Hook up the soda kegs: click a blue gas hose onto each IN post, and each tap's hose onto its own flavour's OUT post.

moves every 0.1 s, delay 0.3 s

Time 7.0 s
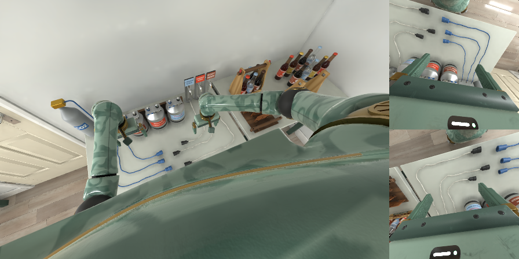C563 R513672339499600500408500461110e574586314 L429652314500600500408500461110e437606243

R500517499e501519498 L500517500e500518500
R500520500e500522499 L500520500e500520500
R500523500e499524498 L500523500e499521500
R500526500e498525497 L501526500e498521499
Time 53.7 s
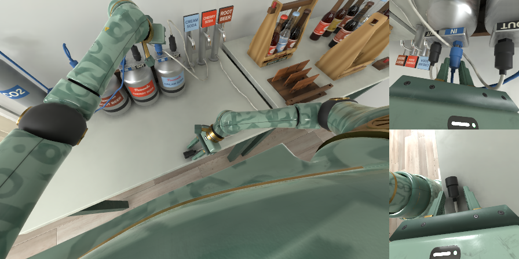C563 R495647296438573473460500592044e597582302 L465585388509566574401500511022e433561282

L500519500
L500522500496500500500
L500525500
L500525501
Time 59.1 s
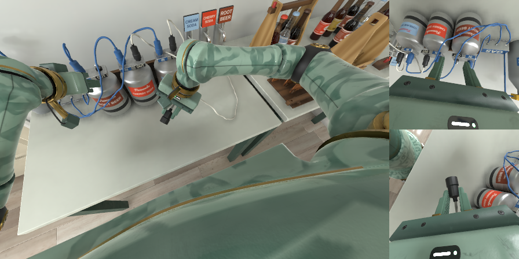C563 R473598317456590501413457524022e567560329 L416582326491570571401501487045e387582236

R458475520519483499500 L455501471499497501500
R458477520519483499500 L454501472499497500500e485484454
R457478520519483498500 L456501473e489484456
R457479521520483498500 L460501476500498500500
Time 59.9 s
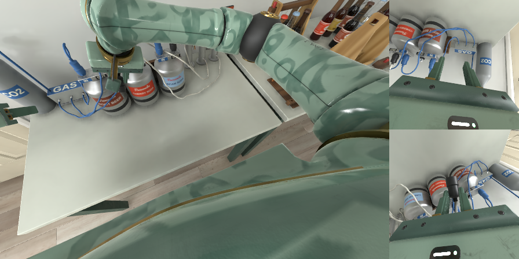C563 R437578335455584529415470457022e532547330 L381583304487571569402500481045e374569200

R461489526519484499500
R466492524517486499500
R475494520513489500500
R483497515509492500500
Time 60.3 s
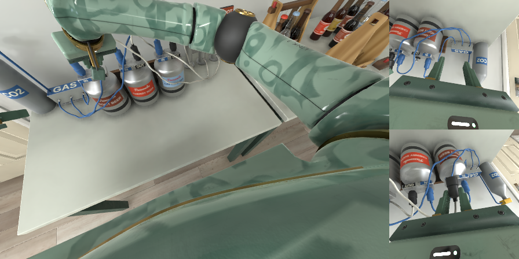C563 R419572345449577539429488431022e518544324 L379583303486572568402500480045e374568198

R491499510505495500500
R495500506503497501500
hold
hold
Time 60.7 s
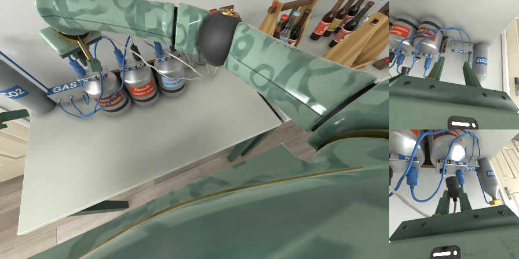C563 R411571352445572543438499421022e512543321 L379583303486572568402500480045e374568198

hold
R496498506502500502500
R492496514504500504500
R488496522505500505500
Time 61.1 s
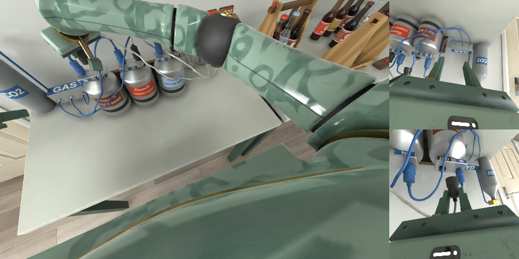C563 R410571352444570543439499421022e512543321 L379583303486572568402500480045e374568198

R486498527505500506500
R487504527
R491511523502500502500
R496518514
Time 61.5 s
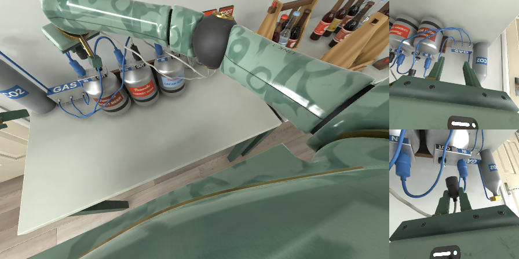C563 R405570361439564547439500421022e509543318 L379583303486572568402500480045e374568198

R501521506
R506516497
R510509491e516507512
R510505491
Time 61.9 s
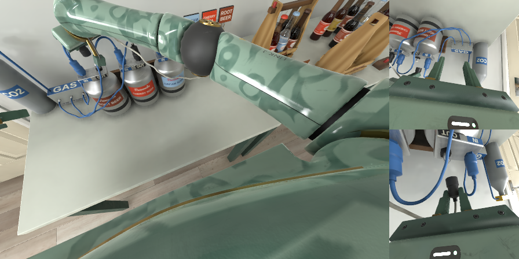C563 R403577367438562548439500421022e504545314 L379583303486572568402500480045e374568198

R507505493
R503508496
R501510499
R500509500
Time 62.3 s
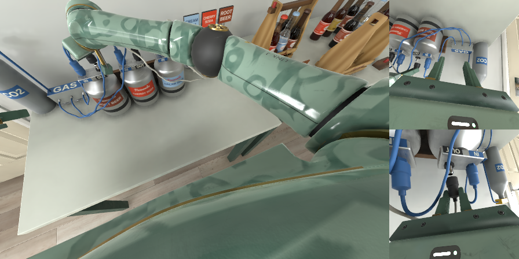C563 R406580364438562548439500421022e510548318 L379583303486572568402500480045e374568198

R500511500
hold
hold
R500510500
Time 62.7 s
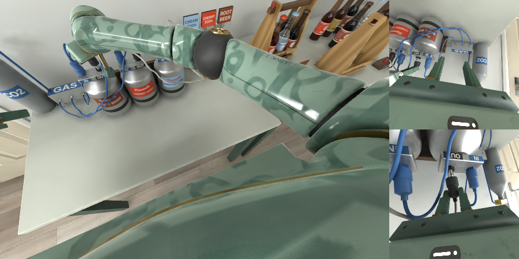C563 R406581365437561549439500421022e510550319 L378583303486571569402500480045e374568199

R500507500
R500502500
R500496500
R501492497
R502488494
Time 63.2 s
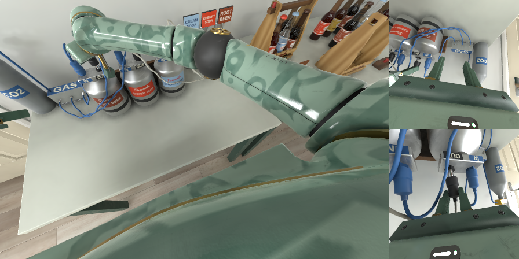C563 R406581364437561548439500421022e510549319 L379583303486572568402500480045e374568198

R504491491
R505495490
R504498492
R502499495
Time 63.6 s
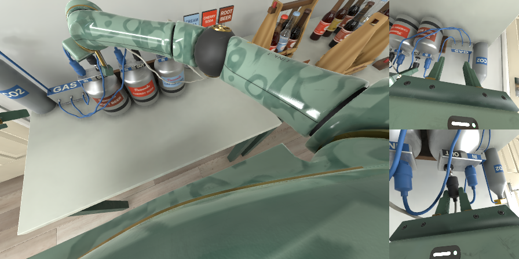C563 R407578363438562548439500421022e512548319 L379583303486572568402500480045e374568198

R501499497
hold
hold
hold
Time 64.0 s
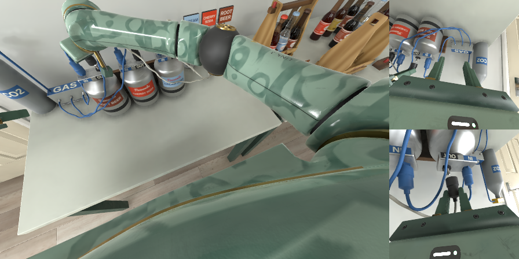C563 R408578360438562548439500421022e513549320 L379583303486572568402500480045e374568198

R499492499
R497485499
R494480502
R492483507
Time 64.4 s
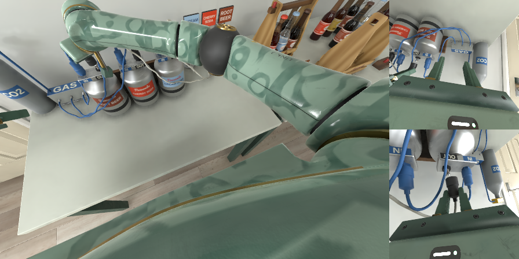C563 R408577359438562548439500421022e513548320 L379583303486572568402500480045e374568198

R491493515
R492508519
R496517515
R501521507
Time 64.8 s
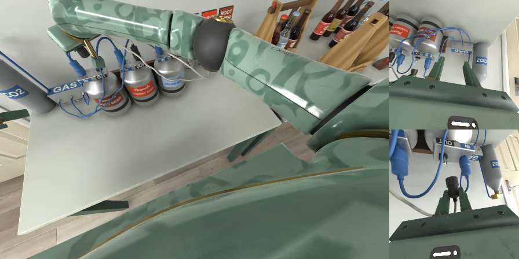C563 R405571363438563547439500421022e508544318 L379583303486572568402500480045e374568198

R507516497
R511510491
R509505490e515505510
R506505493
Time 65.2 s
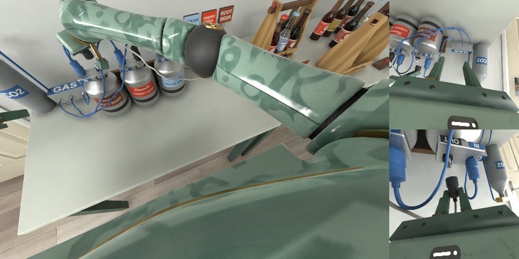C563 R405578366438562548439500421022e508547316 L379583303486572568402500480045e374568198

R503507496
R501510499
R500509500
R500507499
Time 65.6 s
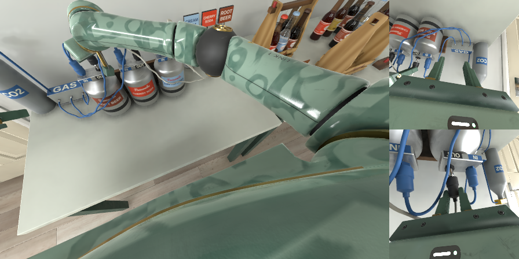C563 R407581363438562548439500421022e512549319 L379583303486572568402500480045e374568198

hold
R501503499
hold
hold
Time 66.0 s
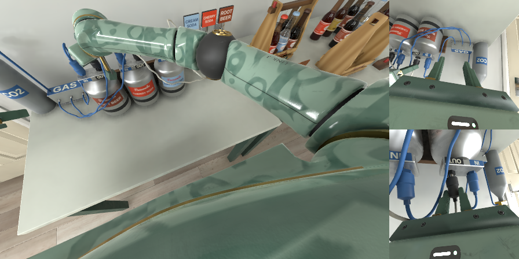C563 R407583363438561548439501421022e512551319 L379583303486572568402500480045e374568198

R500507499
R500511500
R500515500498500499500
R500520501498500498500
R500523501498500497500
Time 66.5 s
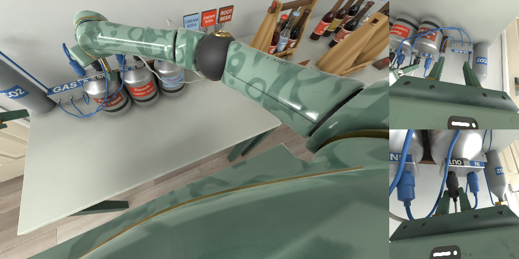C563 R407584364437561549439501421022e511551319 L378583303486572568402500480045e374568199

R500523501
R500523501497500497500
R500521501
R500515501
